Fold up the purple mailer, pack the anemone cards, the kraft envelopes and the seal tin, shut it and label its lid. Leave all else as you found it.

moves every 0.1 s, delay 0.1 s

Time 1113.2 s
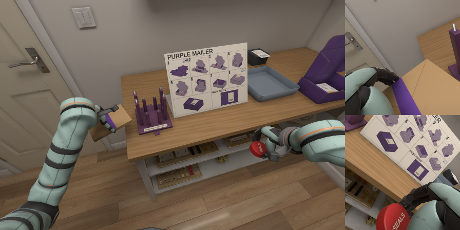C546 R569608314500600500499500600046t511510605i518568605m504568605e626561243 L436608346520596522560505420080t513522596i518402599m504402601e407615272 E509540

B509431554
L499499499 B509432552
B509434550
B508437549
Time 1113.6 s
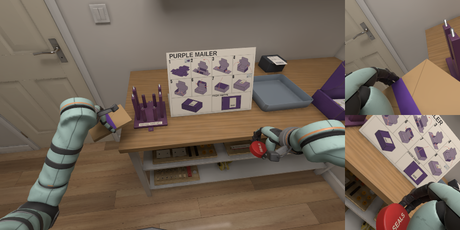C546 R570607314500600500499500600046t511510605i518568605m504568605e627561243 L436608346520595522560505420080t513522596i518402599m504402601e407615272 E509540

Rt503522496 B508440547
B508442545
B507445543
B506448541
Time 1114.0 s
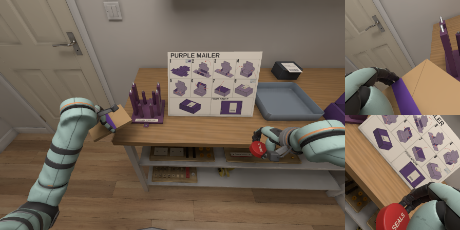C546 R569608313500600500499500600046t512510605i518569605m504568605e627561244 L436608346520596522560505420080t513522596i518402599m504402601e407615271 E509540

B506451538
B506454535
B505458533
B504462530
